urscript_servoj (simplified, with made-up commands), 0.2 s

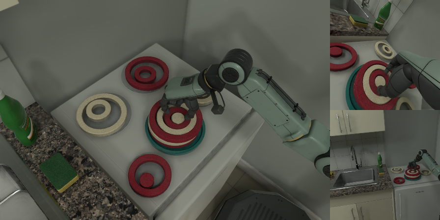R joints -3 5 114 9 -82 -13, 581 73 949, 0 0 -100, 95 30 0, 28, tips 19 23 149, 19 89 150, 8 52 89, -13 48 79. Torso joints 740. Base. Camera 358 485 1614, 32 -49 -81, -81 -59 3
servoj([-0.0464, 0.0795, 1.9817, 0.1534, -1.4315, -0.2273])
rq_move(193)
set_thumb([0.019, 0.023, 0.149])
set_index([0.019, 0.089, 0.150])
set_middle([0.008, 0.052, 0.089])
set_ring([-0.013, 0.048, 0.079])
set_torso([0.740])
set_base([0.000, 0.000, 0.0000])

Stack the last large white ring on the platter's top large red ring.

servoj([-0.0547, 0.0649, 2.0316, 0.1374, -1.4626, -0.1999])
rq_move(224)
set_thumb([0.019, 0.034, 0.149])
set_index([0.020, 0.078, 0.150])
set_middle([0.007, 0.052, 0.089])
